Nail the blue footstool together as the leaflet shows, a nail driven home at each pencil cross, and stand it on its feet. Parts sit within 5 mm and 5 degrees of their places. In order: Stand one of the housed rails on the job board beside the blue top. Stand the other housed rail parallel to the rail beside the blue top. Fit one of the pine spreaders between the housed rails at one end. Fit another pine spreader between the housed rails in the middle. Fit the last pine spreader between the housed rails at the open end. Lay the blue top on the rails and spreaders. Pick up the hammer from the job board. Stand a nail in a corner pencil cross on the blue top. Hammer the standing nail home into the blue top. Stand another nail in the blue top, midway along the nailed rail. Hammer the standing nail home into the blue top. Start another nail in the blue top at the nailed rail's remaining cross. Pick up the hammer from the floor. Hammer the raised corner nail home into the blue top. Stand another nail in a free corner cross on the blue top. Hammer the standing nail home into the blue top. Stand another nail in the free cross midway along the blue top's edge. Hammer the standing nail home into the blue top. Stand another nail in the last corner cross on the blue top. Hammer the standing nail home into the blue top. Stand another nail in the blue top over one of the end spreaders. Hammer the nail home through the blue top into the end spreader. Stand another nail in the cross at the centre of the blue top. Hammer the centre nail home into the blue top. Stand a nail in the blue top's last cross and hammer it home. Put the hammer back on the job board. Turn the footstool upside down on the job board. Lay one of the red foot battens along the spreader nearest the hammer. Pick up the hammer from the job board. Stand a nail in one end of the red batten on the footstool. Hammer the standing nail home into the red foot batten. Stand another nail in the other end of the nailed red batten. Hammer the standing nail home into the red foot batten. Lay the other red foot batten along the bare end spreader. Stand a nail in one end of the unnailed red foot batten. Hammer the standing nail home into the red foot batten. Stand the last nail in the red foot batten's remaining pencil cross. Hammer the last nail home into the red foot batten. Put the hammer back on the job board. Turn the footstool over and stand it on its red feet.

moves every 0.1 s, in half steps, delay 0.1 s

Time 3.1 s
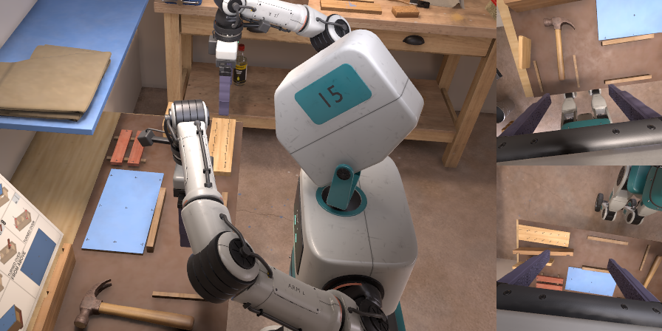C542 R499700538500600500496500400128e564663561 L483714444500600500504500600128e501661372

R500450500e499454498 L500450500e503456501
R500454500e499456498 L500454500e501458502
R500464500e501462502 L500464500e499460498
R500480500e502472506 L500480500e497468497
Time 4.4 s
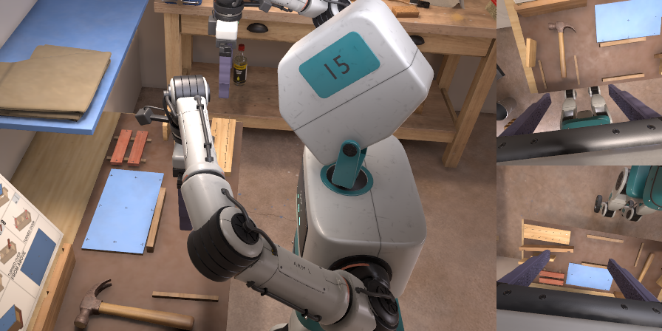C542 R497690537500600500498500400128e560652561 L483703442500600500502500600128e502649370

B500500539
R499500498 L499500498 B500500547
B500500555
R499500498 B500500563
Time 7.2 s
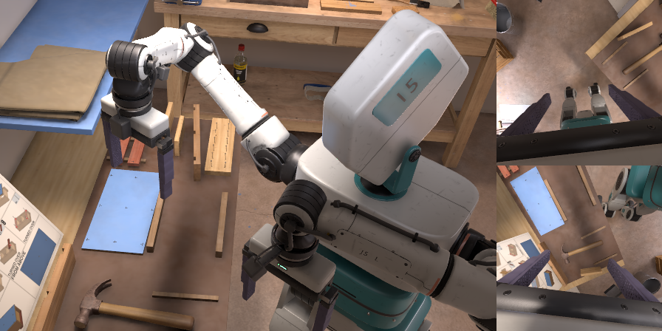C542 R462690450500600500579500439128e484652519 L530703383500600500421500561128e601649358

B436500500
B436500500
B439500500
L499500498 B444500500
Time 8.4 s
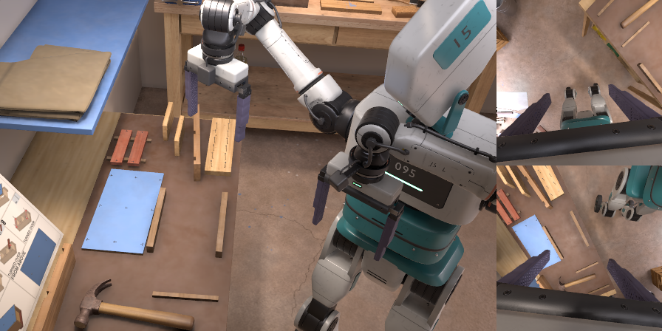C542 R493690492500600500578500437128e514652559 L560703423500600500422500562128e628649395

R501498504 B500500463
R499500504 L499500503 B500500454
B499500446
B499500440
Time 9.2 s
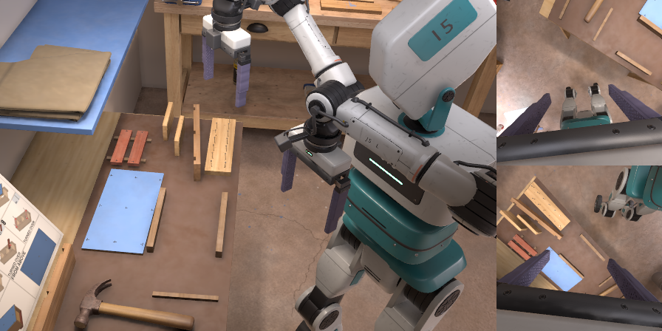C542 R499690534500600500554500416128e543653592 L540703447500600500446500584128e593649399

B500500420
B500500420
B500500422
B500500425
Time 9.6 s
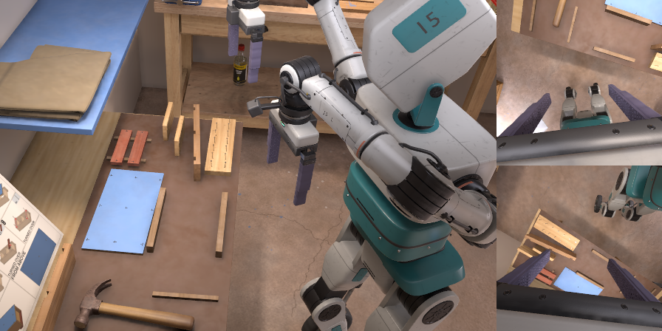C542 R513690562500600500532500405128e569653608 L531703468500600500468500595128e570649408

B500500429
B500500434
B500500441
B500500448
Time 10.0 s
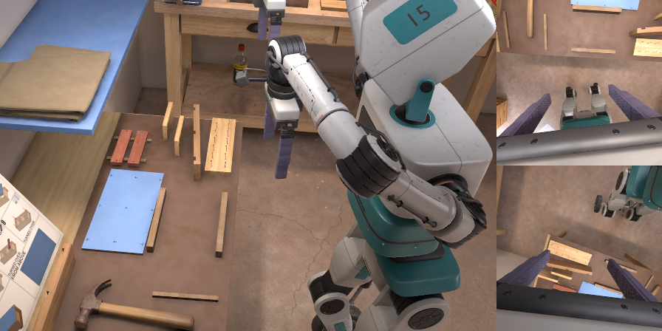C542 R529690583499600500511500401128e593653616 L527703487500600500489500599128e554649420

B500500456
R499500498 L499500498 B500500466
B500500476
B500500485
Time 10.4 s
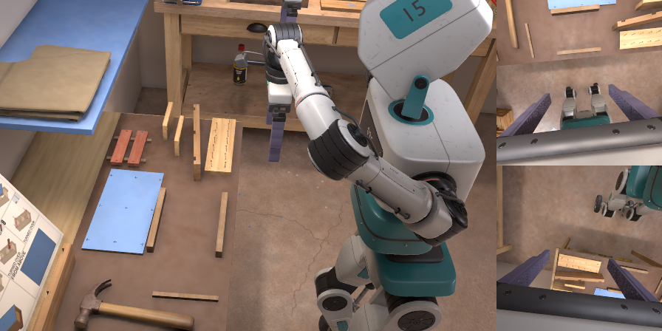C542 R541690594499600500499500400128e606653618 L527703499500600500501500600128e546649428

R497500499 L501500497 B502500494
B509500500
L497500499 B522500501
B536500500
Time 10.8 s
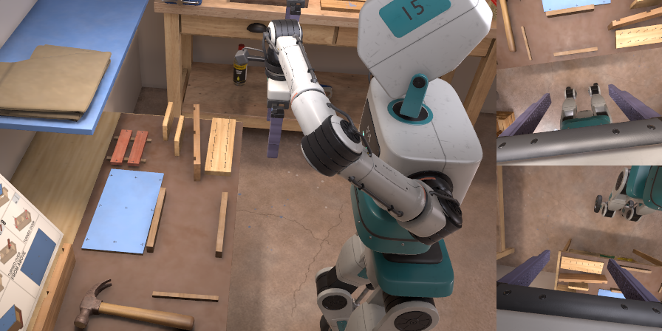C542 R540689595499600500497500400128e603652618 L526703500500600500503500600128e542649428

B548500499
B556500499
B561500499
B561500499
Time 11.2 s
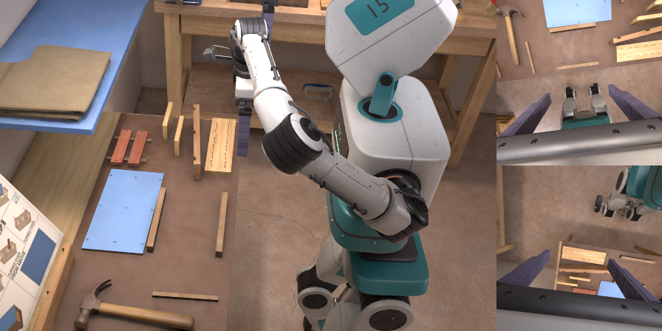C542 R518690596499600500497500400128e580652619 L503703501500600500503500600128e518649429

B558500499
B551500499
B541500500
B529500500
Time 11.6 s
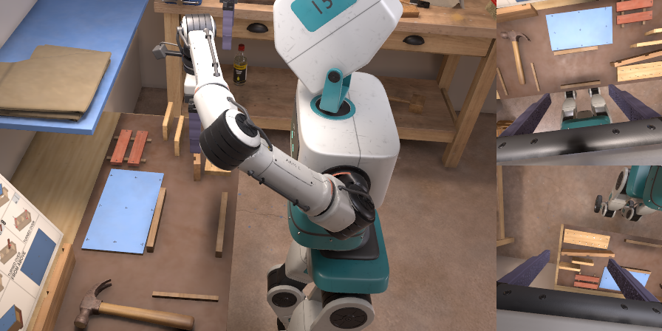C542 R494690597500600500497500400128e557652620 L478703502500600500503500600128e495649430

B515500500
hold
hold
hold
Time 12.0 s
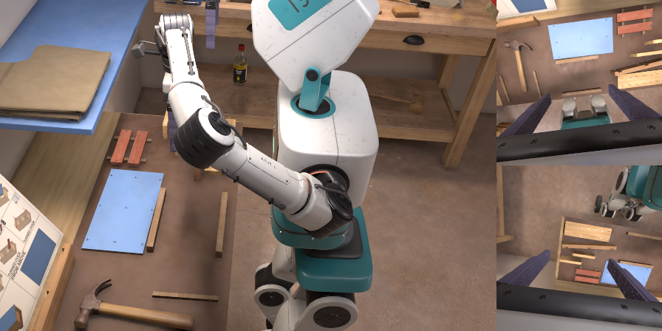C542 R488690597500600500497500400128e553652620 L473703502500600500503500600128e491649430

hold
hold
hold
hold
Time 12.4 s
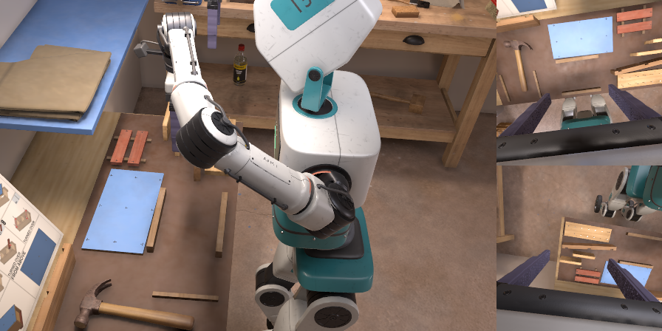C542 R488690597500600500497500400128e554652620 L473703502500600500503500600128e491649430

L487510485498492501500
L471524469497482503500
L456534453497472503500
L447540445497466505500
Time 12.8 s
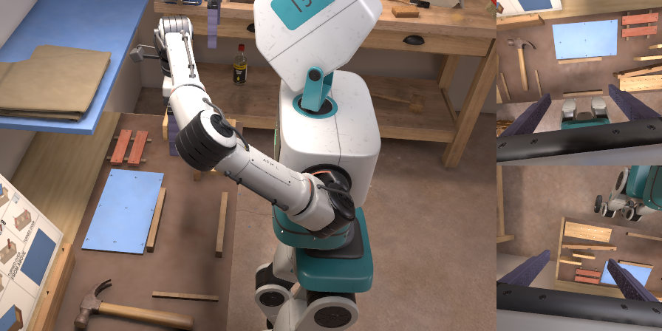C542 R488690597500600500497500400128e553652620 L469706498499600498494501600128e491651426

L443544440495464506500
L443546438495464506500
L443544438495464506500e499512471
L443544438495462506500
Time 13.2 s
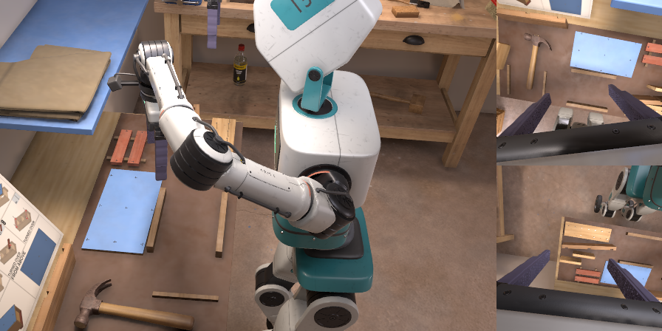C542 R488690597500600500497500400128e553652620 L457716485496600495467503594128e490655419

L443542438494462506500
L443544438493464504500
L443544438495464506500
L443544438495464506465
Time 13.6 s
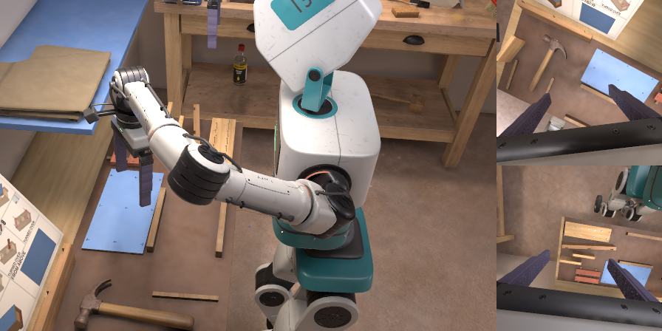C542 R488690597500600500497500400128e553652620 L444726471495599489442506581128e488659414

L445544438495464506500e493516492
L445544438494462506460
L443544438494462506460
L445546440495464506460
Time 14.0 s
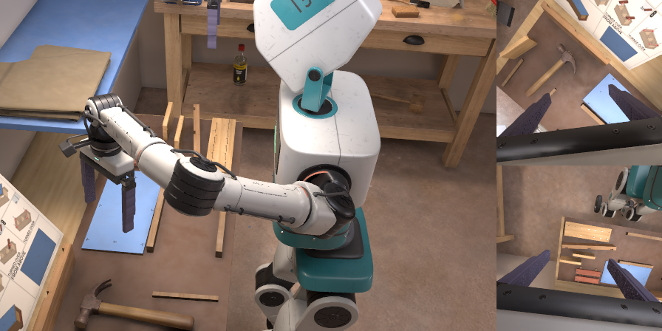C542 R488690597500600500497500400128e553652620 L432735457495599484421506561123e486664413

L445544438495464506460
L445544438494464508460
L443544440494464508500
L443544440495464506500
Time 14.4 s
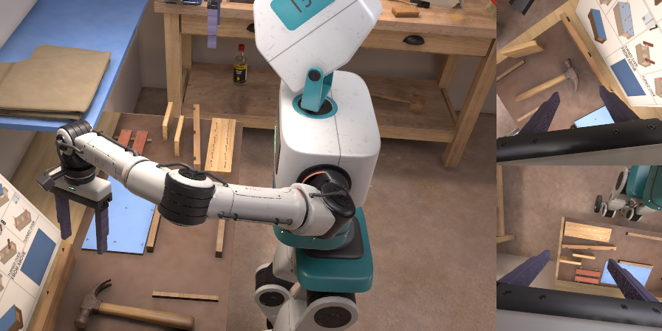C542 R488690597500600500497500400128e553652620 L420745444496598479407504536088e482672414

L445544440495464506500e479534528
L448542443494466506500e481538531
L454534454495472506500e481542533
L466526465497478505500
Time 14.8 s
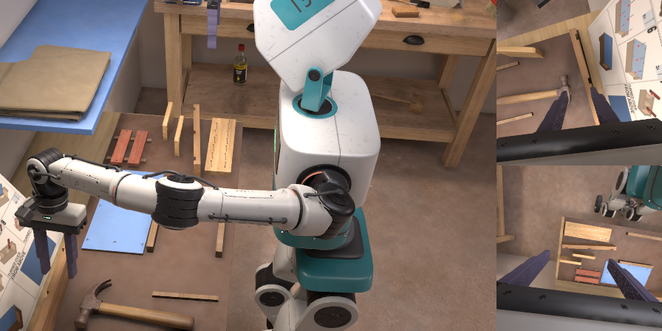C542 R488690597500600500497500400128e553652620 L408755431499597475401502510050e478681421

L479514481
L492504494499498503500
hold
hold
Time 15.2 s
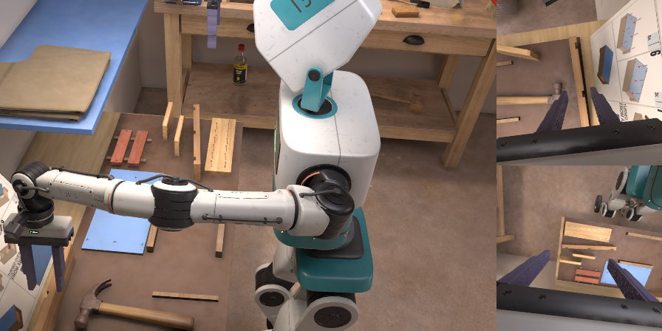C542 R488690597500600500497500400128e553652620 L405757427500597474400500503050e477684423

L501520502
L501540502
L501552502
L498552501498498501500
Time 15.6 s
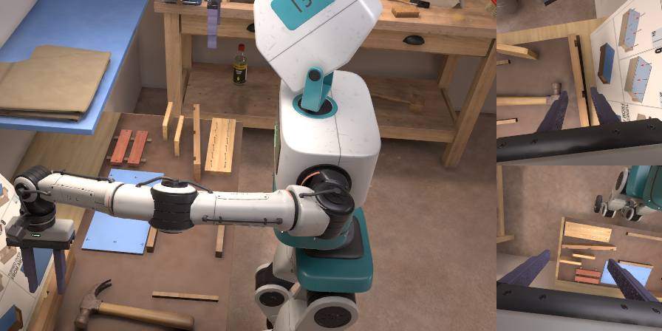C542 R488690597500600500497500400128e553652620 L405763427499597474400500503050e476687423

L499548503
L499540503
L500524500
hold
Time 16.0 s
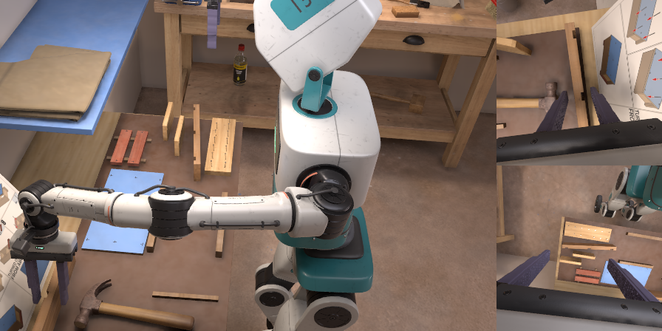C542 R488690597500600500497500400128e553652620 L405773428500596473400500502050e475692424

L500500500
hold
L498500501500502500460
L500500500500502500460
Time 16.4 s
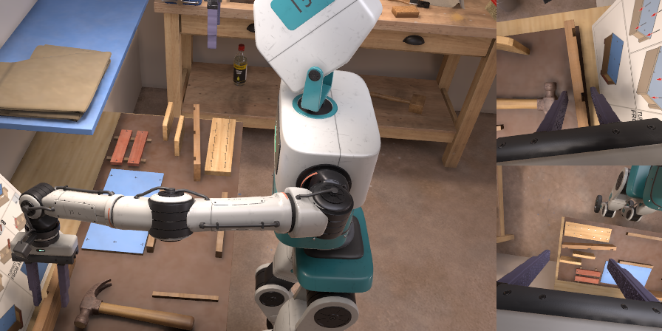C542 R488690597500600500497500400128e553652620 L404773428499596473400500503050e475692424

L500500500500500500460
hold
L501500502502500499460
L501500502500500500479
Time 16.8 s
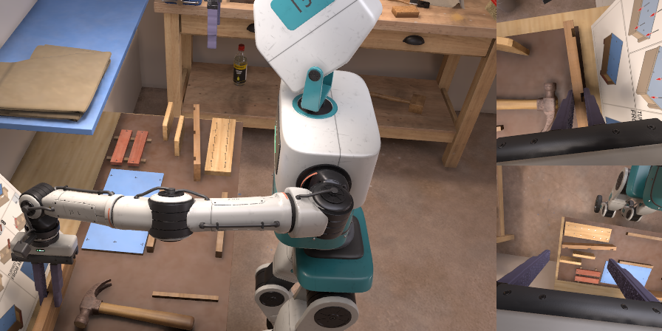C542 R488690597500600500497500400128e553652620 L404773428499596474400500503019e475692424

L501496502
L500474500
L500444500502500499500
L501418502502504499500
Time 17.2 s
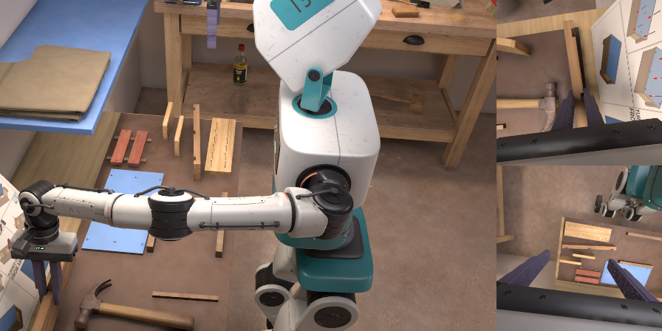C542 R488690597500600500497500400128e553652620 L404767428499597474400500503019e476689423

L504408507500510500500
L511424515500522500500
L518450524500532500500
L522474529500536500500
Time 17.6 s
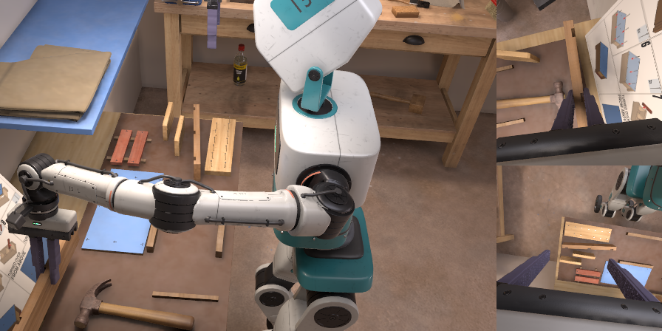C542 R488690597500600500497500400128e553652620 L407752431495597474402500519019e479679418

L520490531502536499500
L520498531501538497500
L520498531499538498500
L520498531500538500500
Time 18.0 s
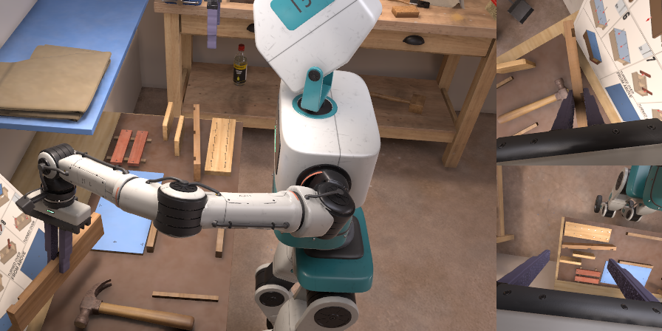C542 R488690597500600500497500400128e553652620 L411751438488597477411500546019e481676412

L522496531500536500500e511486482
L522498531502536499500e510486484
L522498531501538497500e510490484
L521498533499538498500e508494487
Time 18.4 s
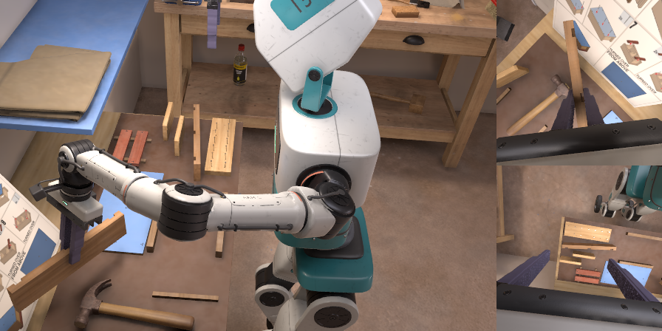C542 R488690597500600500497500400128e553652620 L416751445482597482428500569019e484673408

L521498533500538500500e508494487
L523498533500538500500
L522496531500536500500
L520496531502536499500
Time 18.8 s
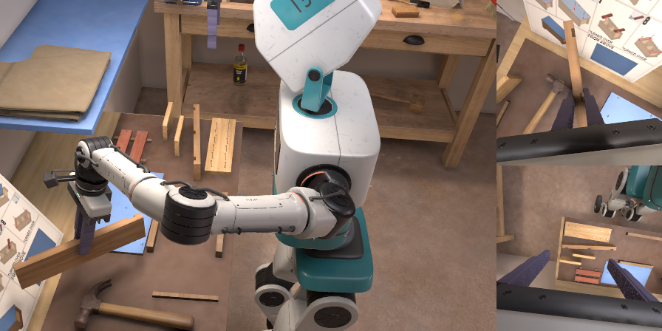C542 R488690597500600500497500400128e553652620 L420750452477597487451500587019e485672405

L523498533501538497500
L523498533499538498500
L523498533500536500500e505494494
L523498533500536500500
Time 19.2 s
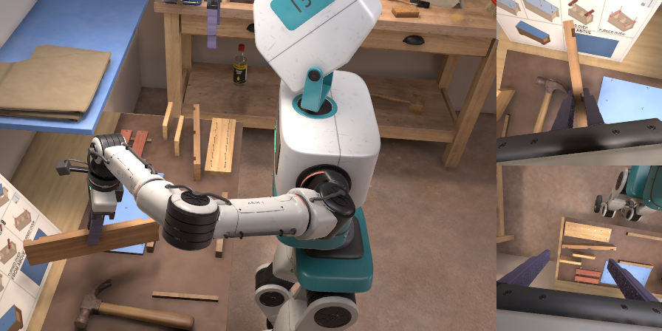C542 R488690597500600500497500400128e553652620 L425750459475597494477500597019e486672403

L523498533500538500500
L523498533500538500500
L525498532500538500500
L525498532500538500500
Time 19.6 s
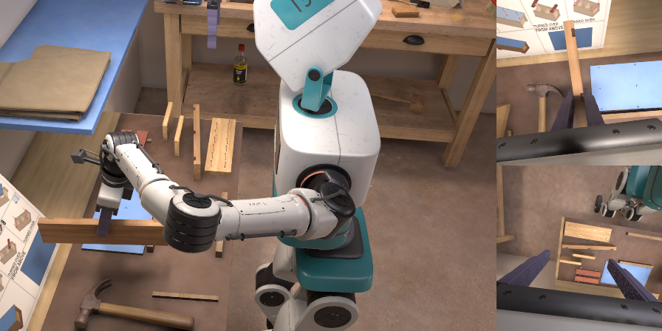C542 R488690597500600500497500400128e553652620 L430750466474597502506500600019e487673402

L523498533500538500500
L523496533502538499500e502498499
L525498532502536499500
L525498532500536500500
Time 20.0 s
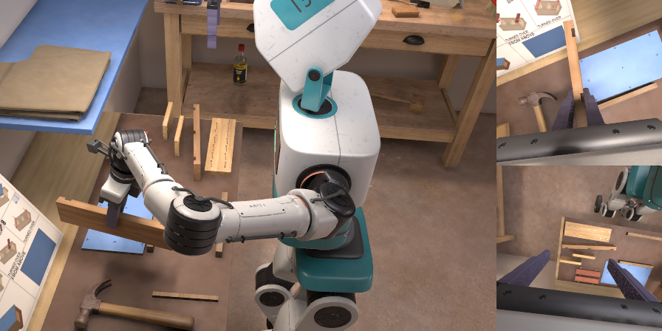C542 R488690597500600500497500400128e553652620 L435750473476597509535499594019e487673401

L525498532500538500500
L525498534500538500500
L525498532500538500500
L525496532500538500500
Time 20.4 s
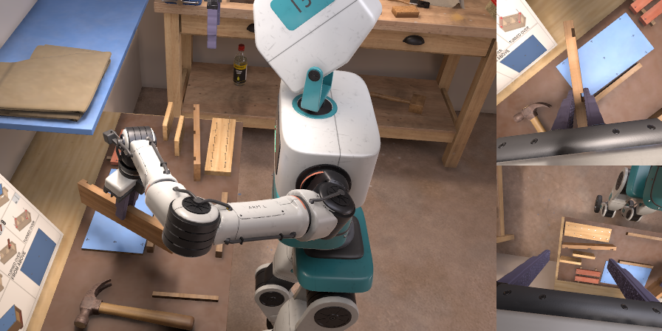C542 R488690597500600500497500400128e553652620 L441750480480597516560500580019e486675402

L525496532500538500500
L527498531500536500500e495500510
L527498531500536500500e495500510
L527498531500538500500e493504511
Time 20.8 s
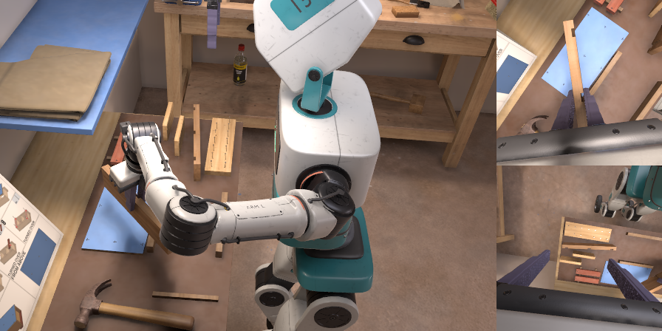C542 R488690597500600500497500400128e553652620 L446749487485597520580500560019e485675404

L527498531500538500500e492506513
L524498530500538500500e492508513
L526498529502538499500e492506515
L526498529502536499500
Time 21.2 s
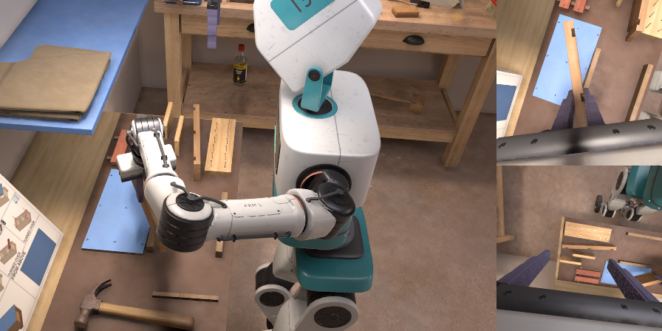C542 R488690597500600500497500400128e553652620 L452749494492597524594500533019e483677407

L524496530500536500500
L526500529500538500500
L526504528500536500500
L522506524500530500500
